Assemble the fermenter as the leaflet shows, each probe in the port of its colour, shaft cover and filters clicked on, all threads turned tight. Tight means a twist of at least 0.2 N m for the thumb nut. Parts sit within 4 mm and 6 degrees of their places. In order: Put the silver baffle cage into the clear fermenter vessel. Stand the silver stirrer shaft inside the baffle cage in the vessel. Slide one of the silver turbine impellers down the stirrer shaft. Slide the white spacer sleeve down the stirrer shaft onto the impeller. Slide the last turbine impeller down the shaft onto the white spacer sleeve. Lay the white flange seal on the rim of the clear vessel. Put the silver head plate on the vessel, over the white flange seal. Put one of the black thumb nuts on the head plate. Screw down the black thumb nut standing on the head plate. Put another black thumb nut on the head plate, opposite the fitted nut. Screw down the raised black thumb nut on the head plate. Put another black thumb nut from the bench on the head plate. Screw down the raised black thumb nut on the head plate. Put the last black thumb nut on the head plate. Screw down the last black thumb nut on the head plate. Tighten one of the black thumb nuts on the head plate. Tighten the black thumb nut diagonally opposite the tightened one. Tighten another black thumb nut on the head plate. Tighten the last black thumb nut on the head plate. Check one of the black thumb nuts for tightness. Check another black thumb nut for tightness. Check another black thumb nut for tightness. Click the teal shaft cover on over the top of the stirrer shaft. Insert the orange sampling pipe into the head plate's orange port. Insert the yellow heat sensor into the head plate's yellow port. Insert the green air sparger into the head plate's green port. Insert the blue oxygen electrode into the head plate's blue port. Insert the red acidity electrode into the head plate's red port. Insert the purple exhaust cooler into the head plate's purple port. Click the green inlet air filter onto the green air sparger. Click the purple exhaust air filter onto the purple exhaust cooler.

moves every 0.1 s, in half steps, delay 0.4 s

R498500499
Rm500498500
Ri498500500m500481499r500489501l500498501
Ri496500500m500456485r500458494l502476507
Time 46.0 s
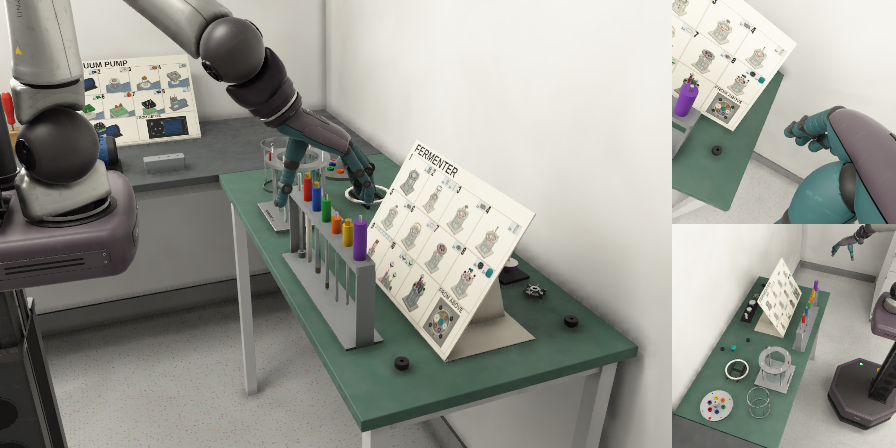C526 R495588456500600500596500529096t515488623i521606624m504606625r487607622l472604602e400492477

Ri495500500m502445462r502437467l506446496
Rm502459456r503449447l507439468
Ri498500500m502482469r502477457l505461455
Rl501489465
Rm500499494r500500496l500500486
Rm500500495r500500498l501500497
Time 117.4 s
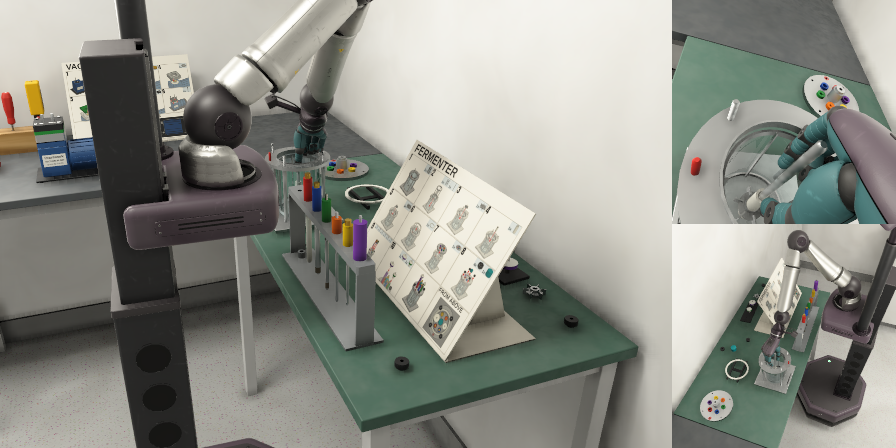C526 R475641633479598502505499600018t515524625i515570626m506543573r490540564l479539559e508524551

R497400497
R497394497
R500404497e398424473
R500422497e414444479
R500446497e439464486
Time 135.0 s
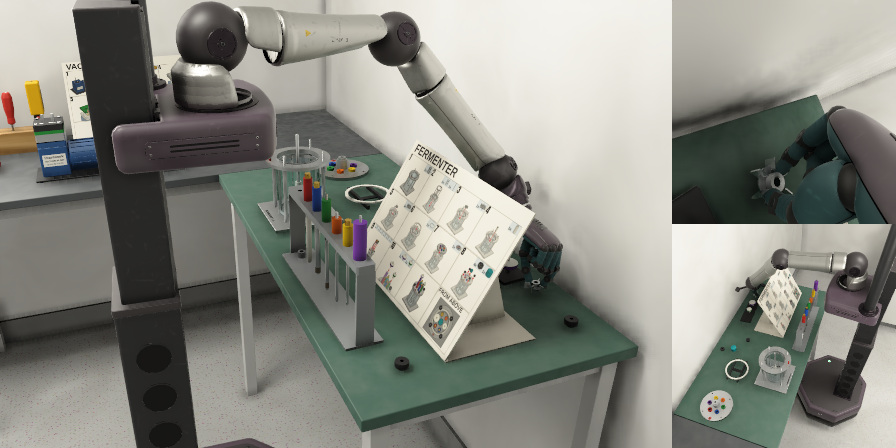C526 R602669535489597478580495440006t515533624i516562625m507545563r490543556l478542551e526552558

R498360499t501512497i502487496
R498350499t501511497i502488496e484372494
R498346499t501512496e479372488
R498344499t501511496e474376481
R497344497t501510497i502489497e469382477
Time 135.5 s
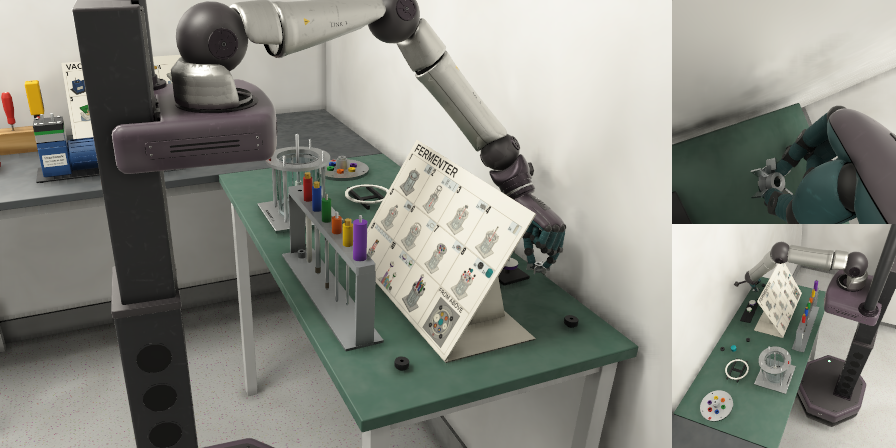C526 R602655535490597478580495441006t515533624i515562625m507545563r490543556l478542551e525542560

R497344497e465386474
R496344499t501511497i502488496e460392473
R489346504499498502500e455396473
R472354518499496502500
R451368535500492500500
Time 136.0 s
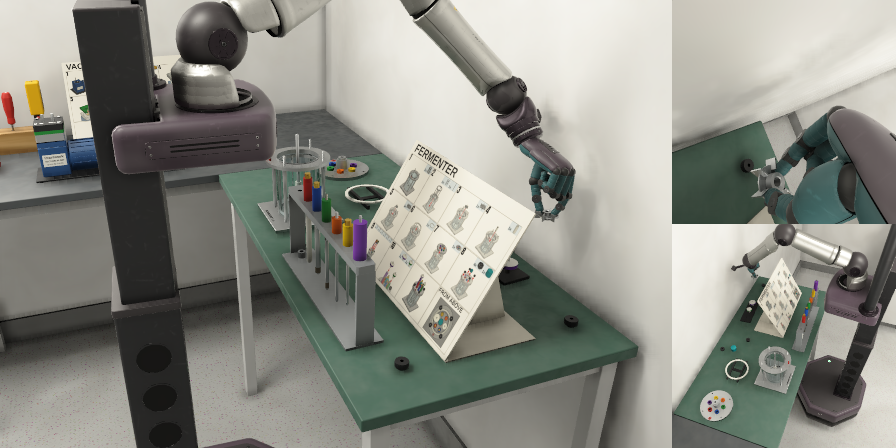C526 R603626535490597478580495441006t515533624i516562625m507545563r490543556l478542551e521517558

R425398557500490500500t501510497i501490496
R402432572500488500500
R387468583499486502500
R381494588499484502500t501514496i502486496
R378508591499484502500t502517494i503483494
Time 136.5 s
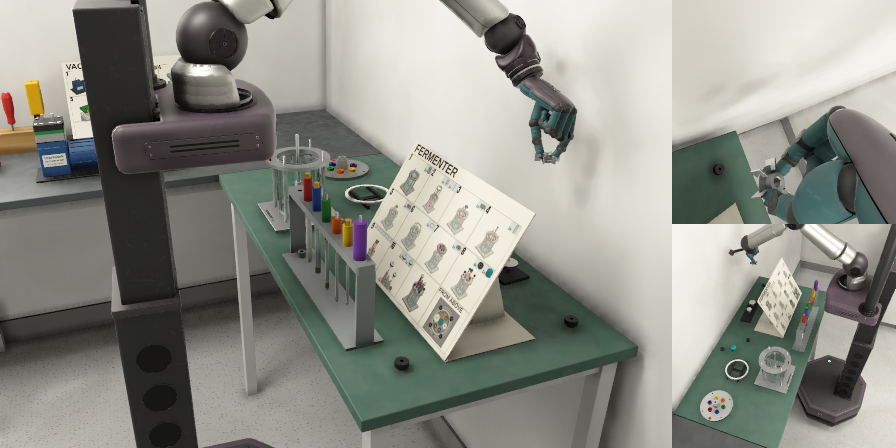C526 R598598538491597477582495443006t515532624i516561625m507545563r490543556l478542551e511496554

R378514591500484500500i503482494e427472536
R378518591500484500500t502516495i503483494
R378518591500484500500t502514495i503484494
R377518590502484501500t501513496i502485495
R377518590502484501500t502512496i502487495
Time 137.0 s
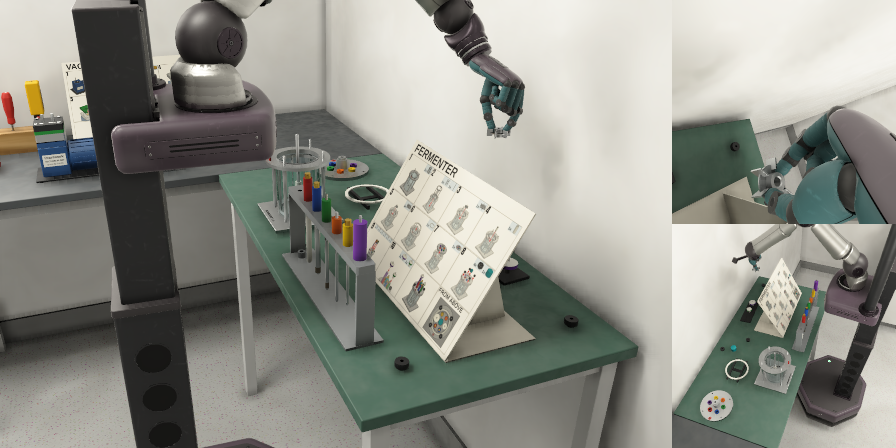C526 R577593555493597476587494451005t515533624i515562625m507545563r490543556l478542551e494484560

R377518590500484500500
R378518591499484502500i502487496
R378518591499484502500t501513496
R378518591499484502500t501515495i502484495
R377518590500484500500
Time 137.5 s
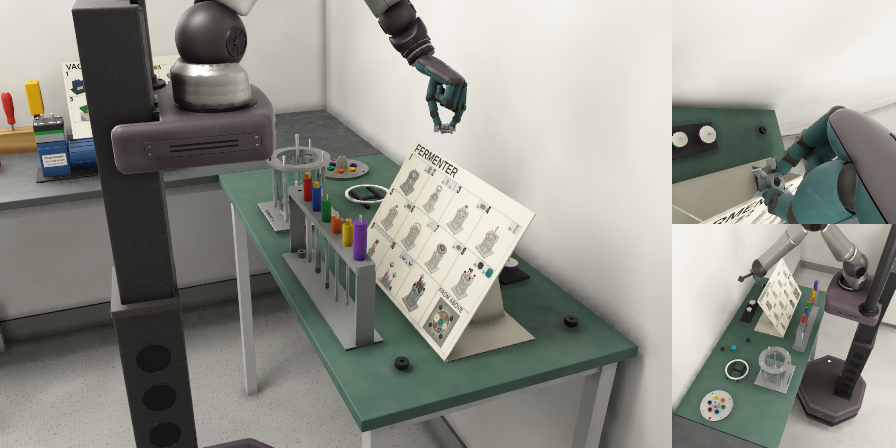C526 R553596573496597476592494461006t515533624i515562625m507545563r490543556l478542551e480480567

R377518590500484500500t501513496i502486495e447508526
R375518592502484501500t501512496i502487495
R378518591502484501500t501511497i502488496
R378518591502484501500t501510497i502489496
R377518590500486500500t501512497i502488496
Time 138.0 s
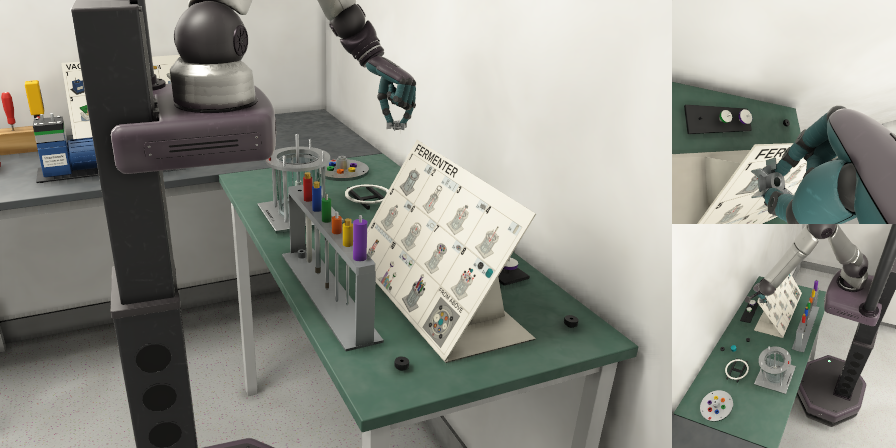C526 R530600591498597475595494471005t515533624i515562625m507545563r490543556l478542551e467480573

R377518590500484500500t501512496
R375518592500484500500i502487496
R377518590500484500500
R378518591500484500500
R385522587500486503500
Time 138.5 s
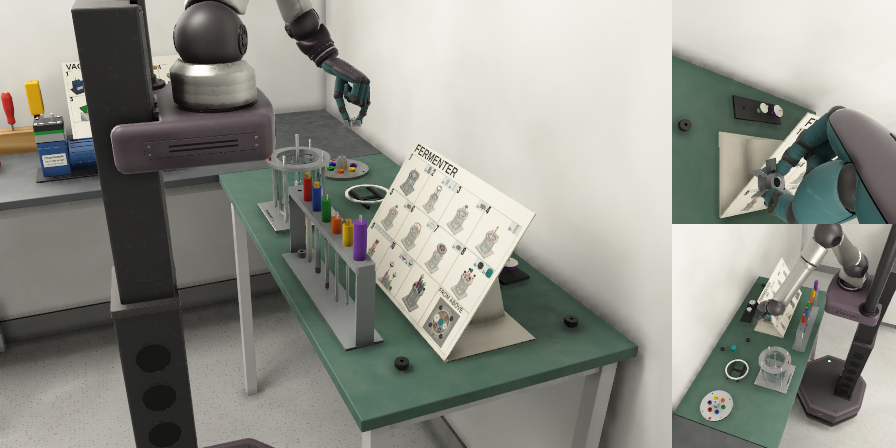C526 R507604610501597475598494481006t515533624i516562625m507545563r490543556l478542551e457482578

R394526579500486503500
R422534557
R451538535
R476532514
R490518502500498500500
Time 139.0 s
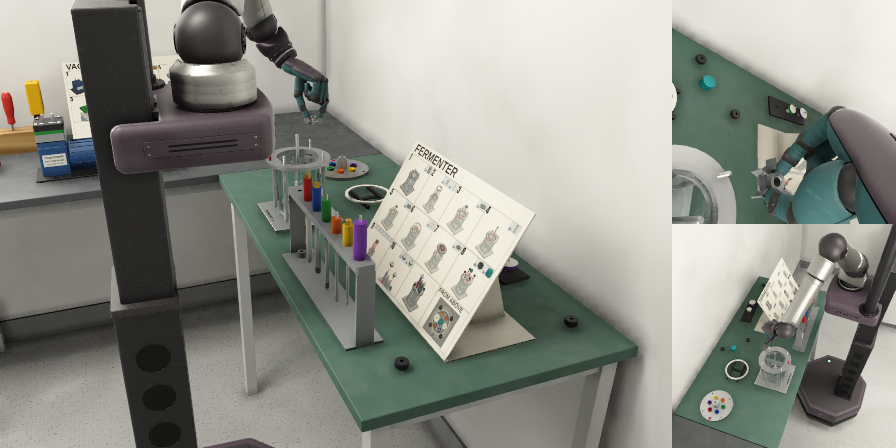C526 R483608627503597475599494491006t515533624i516562625m507545563r490543556l478542551e446488585

hold
hold
hold
R500508497502500501500t501511497i502488496
R500516497503500503500e509508508
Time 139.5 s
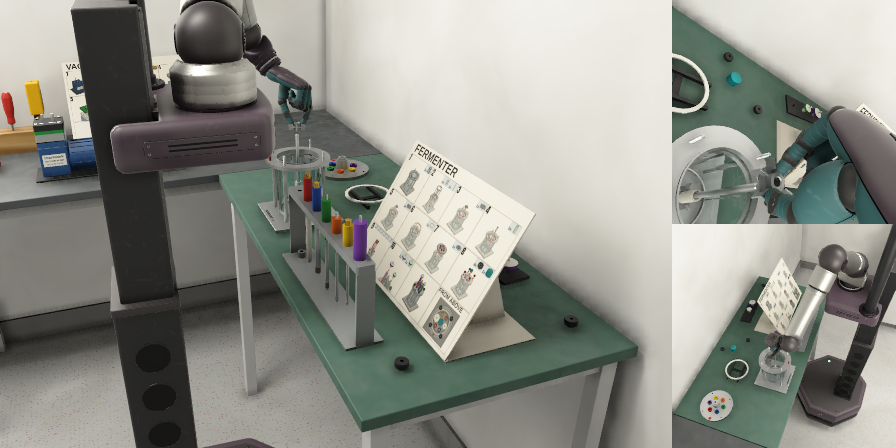C526 R475614633504597475600495495006t515533624i516562625m507545563r490543556l478542551e442495590

R500522497
R500524497
R500524497
R500522497
hold
hold
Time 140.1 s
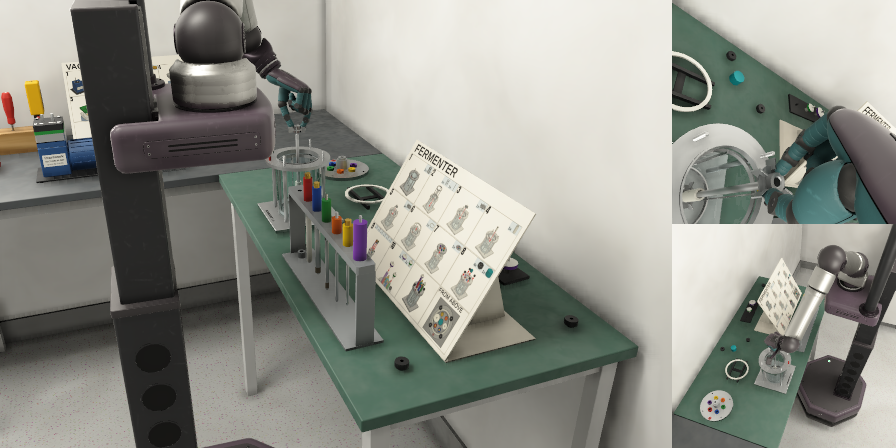C526 R475616633503597475600496495006t515533624i516562625m507545563r490543556l478542551e443496590

hold
hold
R498510496503500500500
R499522494504500501500
R498532493
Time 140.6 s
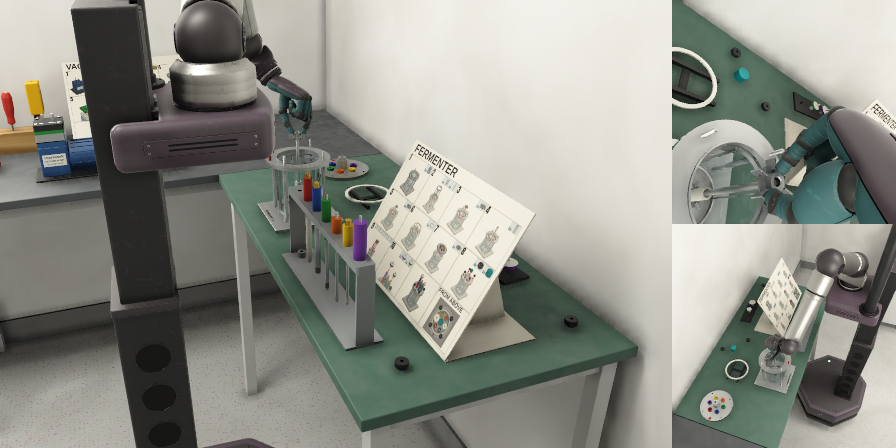C526 R475620633503597476600496495006t515533624i516562625m507545563r490543556l478542551e443498592

R499534494503500500500
R498534496503500500500
R498528499
R500520497
hold
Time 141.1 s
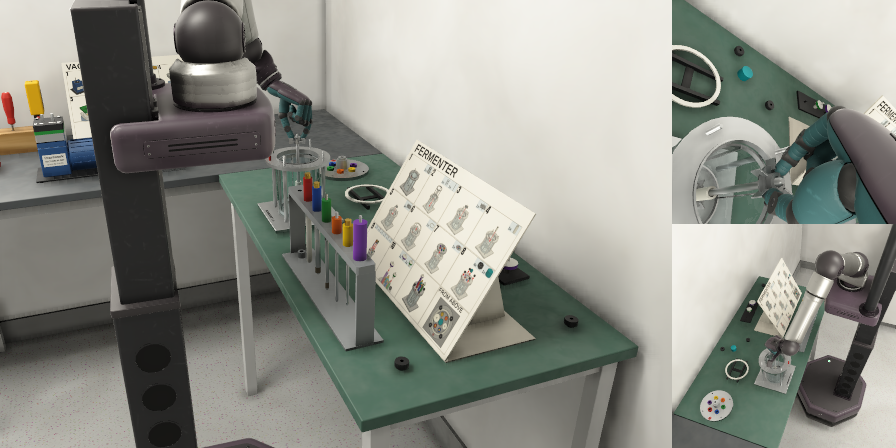C526 R475623633502597477600496495006t515533624i516562625m507545563r490543556l478542551e442500593

hold
hold
hold
Rt501509497i501490497l500500501
Rt501502499i501497499m499500502r500499502l501499503
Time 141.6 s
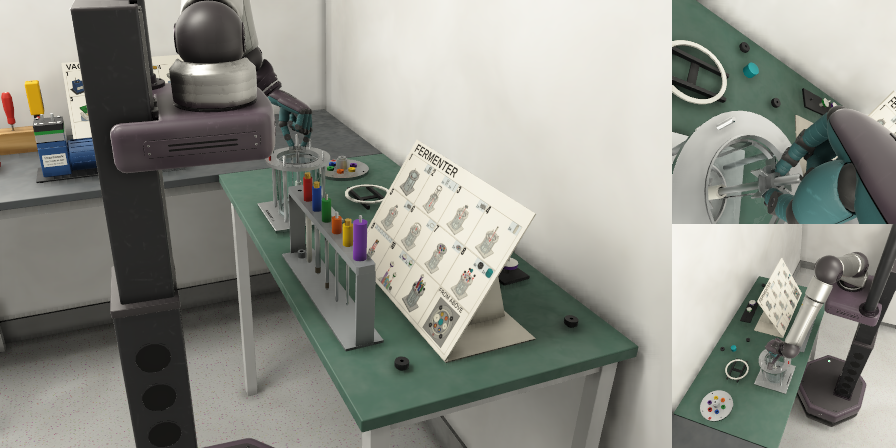C526 R475628633503598478600496495006t515533624i516562625m507545563r490543556l478542551e442503595

Rt500495500i499504500m499499508r500499505l501498507
Rt500493501i499507500m500499506r500498505l501498504
Rt500493501i499507500r500499504l500499502
Rm500500502l500500502
Rt500499500i500501500m500500502r500500502
Rm500500502r500500502
Rm500500502r500500502l500500502
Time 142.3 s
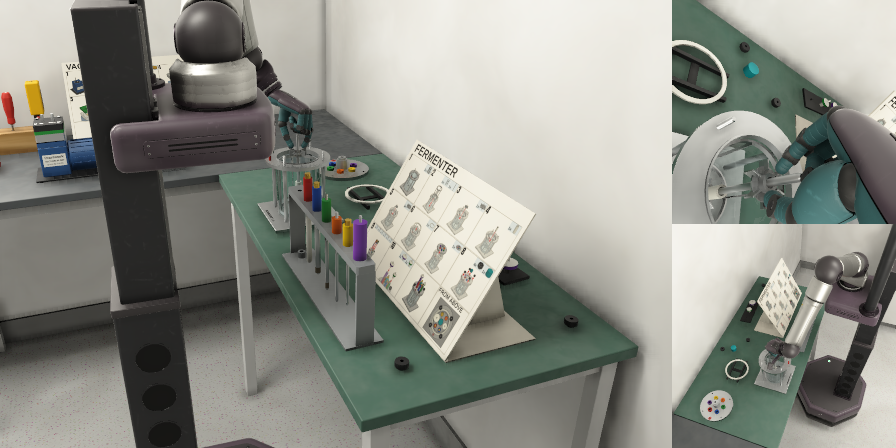C526 R475628633503598478600496495010t515529624i515565625m506543569r490542561l479540556e442503595

Rm500500502r500500502
R498490499m500500502
R498474499m500500502r500499501l501499501
R500456497
R500440497r500499501
R500438497
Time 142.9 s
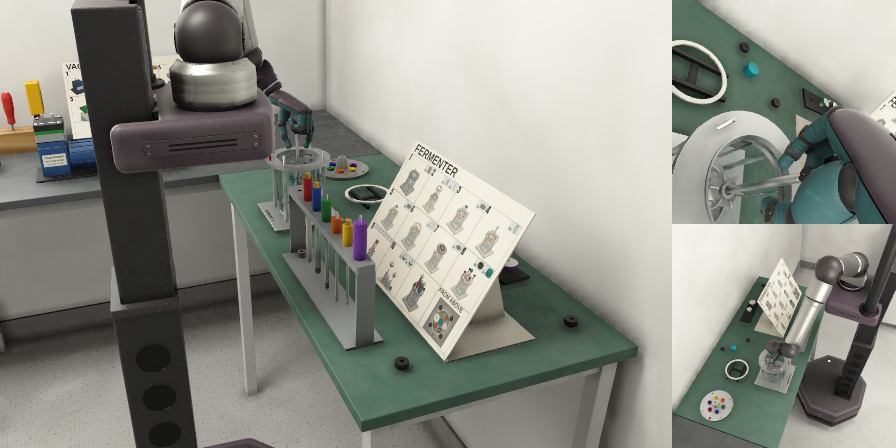C526 R475628633503598478600496495016t515525624i515569625m507543572r490541565l478540559e442503595

R500446497
R500462497
hold
hold
hold
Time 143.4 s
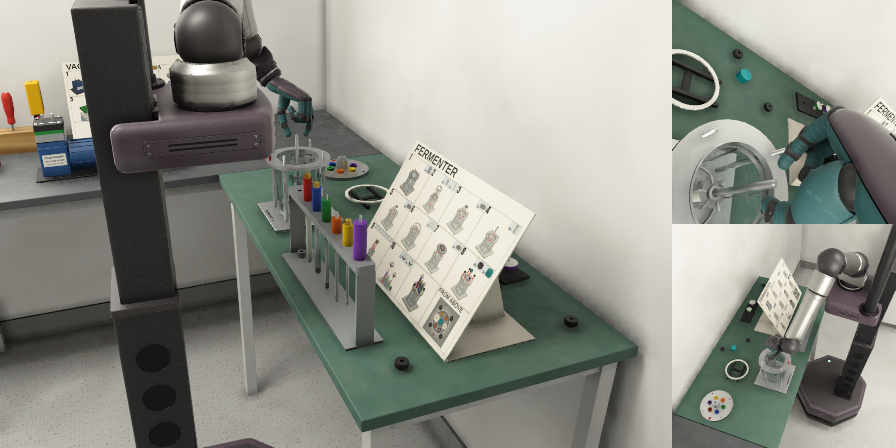C526 R475619633503598478600496495016t515525624i515569625m507543574r490540566l479539560e442498592

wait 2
Rt500496501i500505502m499500505
Rt500485502i501516502m498506523
Rt500472501i504527501m497529544
Rt500468498i508529498m501552544
Rt500477496m503552526
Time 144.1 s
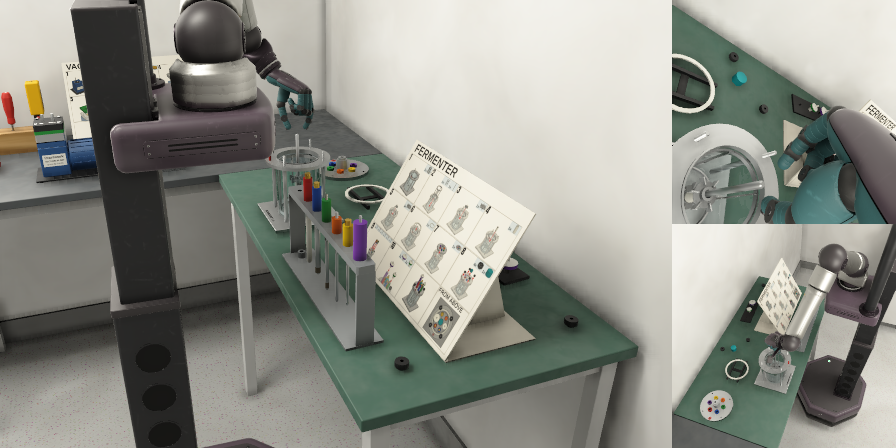C526 R475616633503598478600496495016t515525624i515569625m507543574r490540566l479539560e442495589

Ri504509497m501536507
Rm500517500
hold
hold
R500476497m500501500
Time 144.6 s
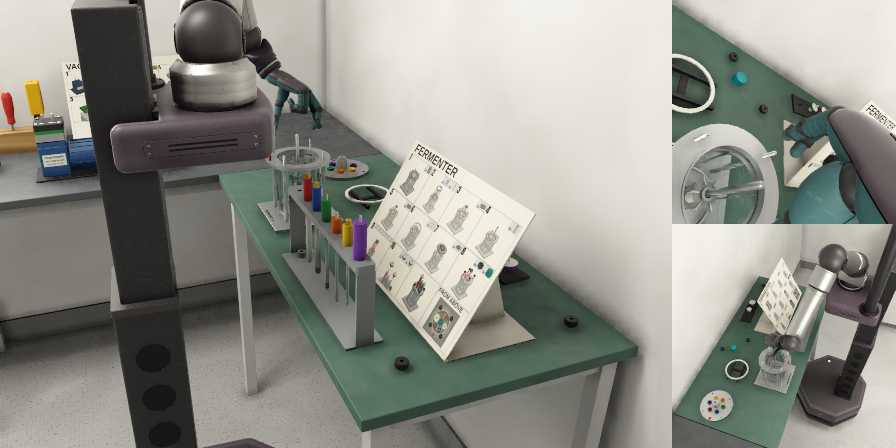C526 R475616633503598478600496495093t515490624i523602626m507595626r490540566l479539560e442495590

R500450497
R500414497
R500388497
R500376497e514436442
R500376497
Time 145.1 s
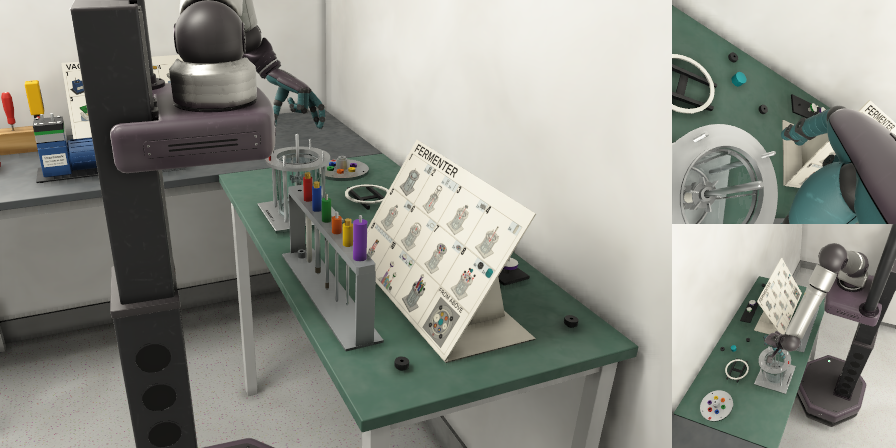C526 R475614633503598478600496495096t515488623i523601626m506606625r490540566l479539560e442494589

R500396497
R500422497
R497452497
hold
hold
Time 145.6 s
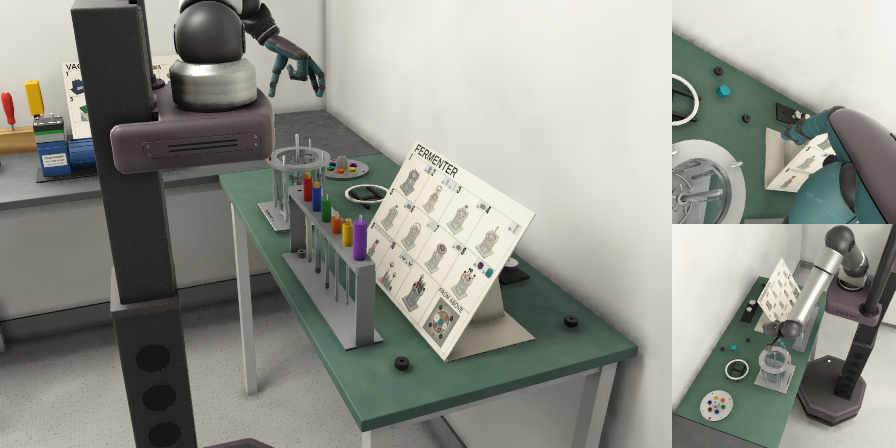C526 R475593633503598479600496495096t515488623i523601626m506606625r490540566l479539560e444483580

R500496497
hold
hold
hold
hold
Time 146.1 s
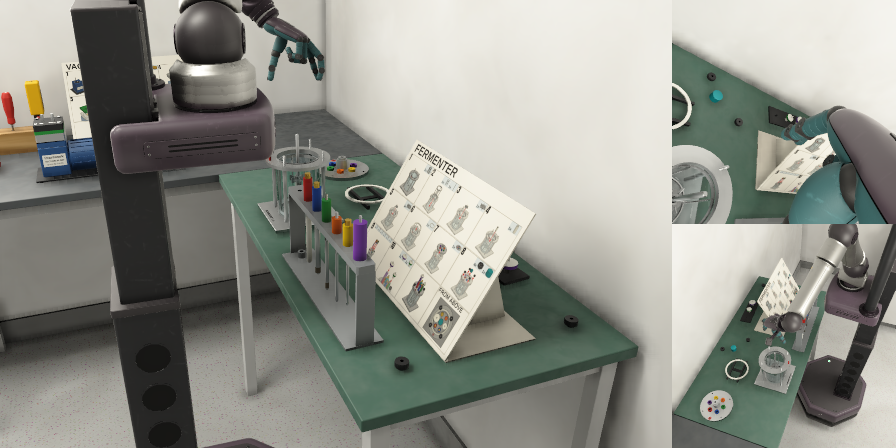C526 R475586633503598478600496495096t515488623i523601626m506606625r490540566l479539560e445479575

R500504497
R500514497e500518503
R500530497e500534503
R500548497e500550503
R500562497e499562507
R500566497e499564507
R500564497e499564507
R500558497e499560504
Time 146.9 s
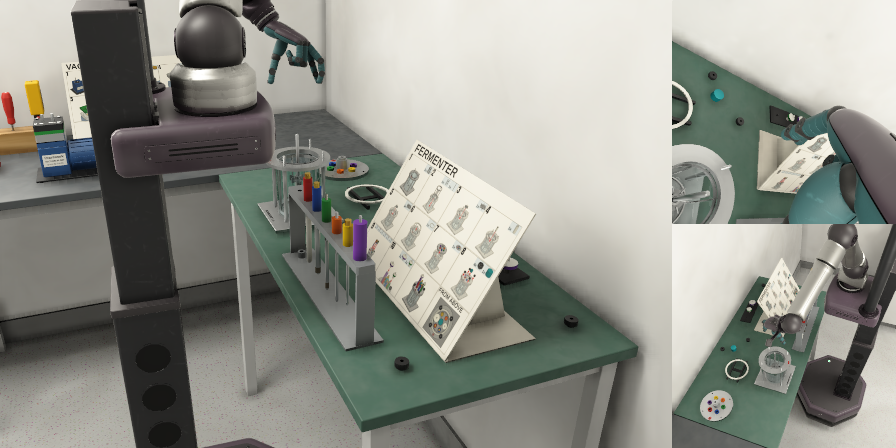C526 R475588633503598478600496495096t515488623i523601626m506606625r490540566l479539560e445480575

R500556497e500560503
R500556497e499560502
R500558497e500562503
R500558497e500562503
R500558497e500562503
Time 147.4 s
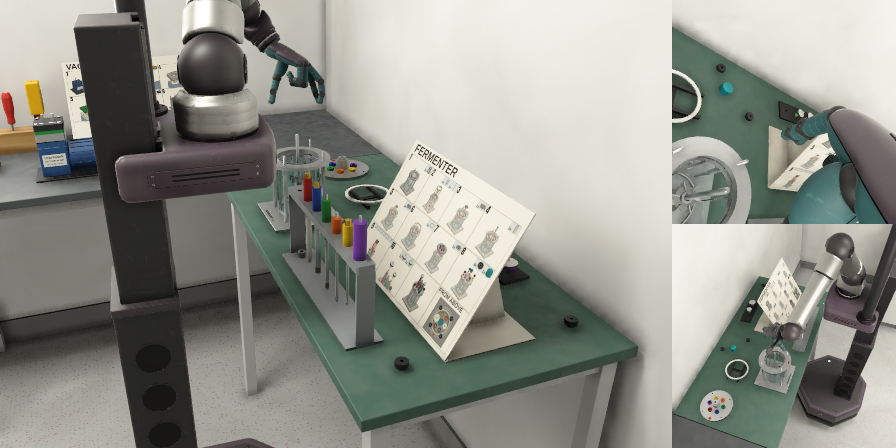C526 R475601633503598478600496495096t515488623i523601626m506606625r490540566l479539560e445492575

R500556497e500562503
R500552497e500560500
R500542497e501554496
R500528497e500538497
hold
